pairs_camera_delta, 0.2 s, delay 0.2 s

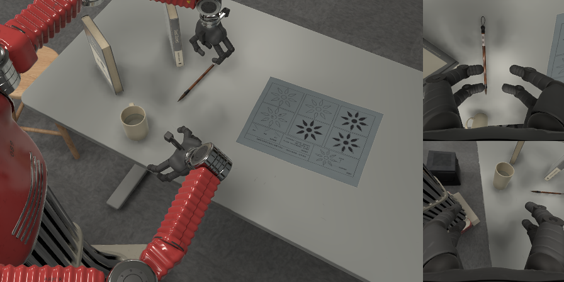R -109 32 1351, -46 -7 88, 60 -76 25, 113, tips 18 -64 146, 18 64 147, -18 64 147, -18 -64 147. L 2 -273 1608, 4 53 85, 79 51 -35, 41, tips 18 33 134, 18 -23 131, -18 -23 131, -18 23 131. Camera 1319, -3 -53 -84

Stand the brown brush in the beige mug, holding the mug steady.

R: position x=-46 y=-24 z=+64 rotation rx=+8.5 ry=-4.7 rz=+15.8 grip=+1 thumb thumb_x=+0 thumb_y=+0 thumb_z=+0 index index_x=+0 index_y=+0 index_z=+0 middle middle_x=+0 middle_y=+0 middle_z=+0 ring ring_x=+0 ring_y=+0 ring_z=+0 | L: position x=+4 y=-6 z=+54 rotation rx=+0.2 ry=+0.2 rz=-0.1 grip=-14 thumb thumb_x=+0 thumb_y=-12 thumb_z=-3 index index_x=+0 index_y=+4 index_z=+0 middle middle_x=+0 middle_y=+4 middle_z=+0 ring ring_x=+0 ring_y=-4 ring_z=+0
